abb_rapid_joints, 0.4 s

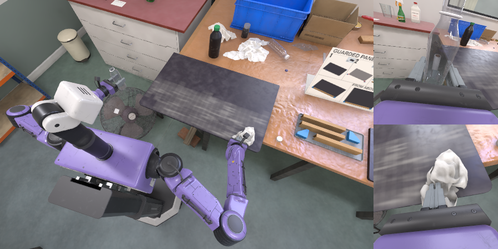R joints 84 124 69 127 41 29 30, 382 -534 856, 70 -14 -70, -20 -98 0, 3. L joints 85 85 69 124 -49 30 114, 568 283 963, 94 -31 -14, -31 -95 0, 50. Torso joints 719. Base. Camera -50 -372 1823, 42 15 -90, 27 -96 -4
T_ROB_R: MoveAbsJ [84.2,124.3,68.6,126.9,40.6,29.1,30.3], vmax, fine, tool0;
T_ROB_R: g_MoveTo 3.1;
T_ROB_L: MoveAbsJ [85.5,84.8,68.7,123.7,-49.4,30.5,114.3], vmax, fine, tool0;
T_ROB_L: g_MoveTo 49.8;
Set_torso [718.9];
Set_base [0.0,0.0,0.0];

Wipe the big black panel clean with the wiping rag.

T_ROB_R: MoveAbsJ [84.5,122.0,66.8,130.1,38.3,29.9,30.0], vmax, fine, tool0;
T_ROB_R: g_MoveTo 0.0;
T_ROB_L: MoveAbsJ [85.5,84.6,68.7,123.7,-49.0,30.6,113.9], vmax, fine, tool0;
T_ROB_L: g_MoveTo 44.0;
